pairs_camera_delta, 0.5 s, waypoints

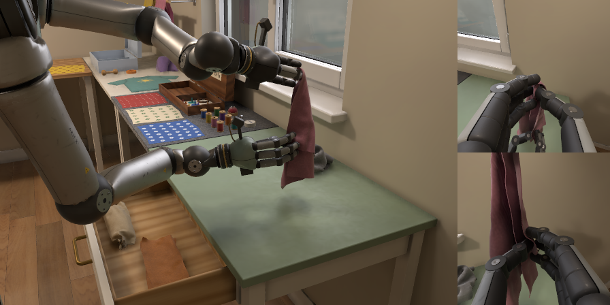R 150 -19 1002, 98 -17 -6, 1 39 -92, 0, tips 0 -9 146, 23 -3 145, 0 8 149, -23 -1 145. L 150 -182 961, 77 6 64, 60 31 -74, 0, tips 0 9 145, 23 0 145, 0 -7 149, -23 0 144. Base. Camera 1327, -1 -92 -39

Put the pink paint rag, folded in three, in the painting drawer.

R: position x=-31 y=-18 z=-28 rotation rx=-2.8 ry=-31.7 rz=-6.1 grip=+1 thumb thumb_x=+0 thumb_y=+11 thumb_z=-5 index index_x=+0 index_y=-1 index_z=+0 middle middle_x=+0 middle_y=-10 middle_z=-4 ring ring_x=+0 ring_y=+0 ring_z=+0 | L: position x=-59 y=-17 z=+39 rotation rx=+0.5 ry=+27.8 rz=+11.0 grip=+1 thumb thumb_x=+0 thumb_y=-9 thumb_z=-4 index index_x=+0 index_y=+1 index_z=+0 middle middle_x=+0 middle_y=+11 middle_z=-5 ring ring_x=+0 ring_y=+0 ring_z=+0 | base forward=+0 left=+0 turn_left=+0.0
